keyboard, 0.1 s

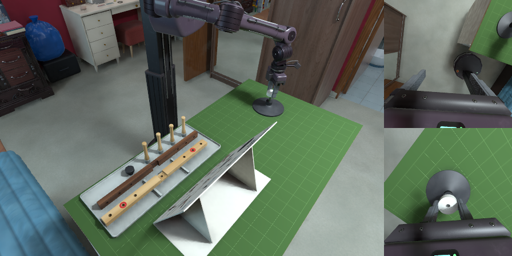R 393 670 1012, 0 100 0, 15 0 -99, 44. L 395 401 1462, 0 100 0, -49 0 -87, 110. Base. Camera 761, 0 67 75, 100 0 0

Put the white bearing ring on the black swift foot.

R> f5 x10
